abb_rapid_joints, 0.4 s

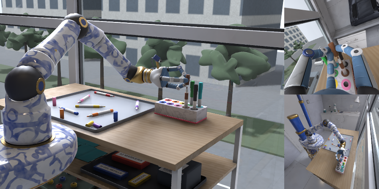R joints -30 58 -29 85 -78 70 -78, 659 -132 942, 30 -95 2, -56 -19 -80, 8, tips 0 -10 144, 17 10 146, -6 0 142. Torso joints 428. Base. Camera -383 -937 1222, 68 69 -25, 71 -70 2
MoveAbsJ [-30.2,57.7,-28.5,85.1,-77.6,70.4,-78.4], vmax, fine, tool0;
g_MoveTo 8.0;
Set_thumb [0.0,-10.0,143.7];
Set_index [16.7,10.2,145.8];
Set_middle [-6.4,-0.3,141.6];
Set_torso [427.6];
Set_base [0.0,0.0,0.0];

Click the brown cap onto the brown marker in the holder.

MoveAbsJ [-29.9,60.2,-28.1,84.4,-77.3,70.4,-76.5], vmax, fine, tool0;
g_MoveTo 0.0;
Set_thumb [0.0,-1.1,138.6];
Set_index [-1.6,-4.3,133.8];
Set_middle [6.5,-1.9,134.6];
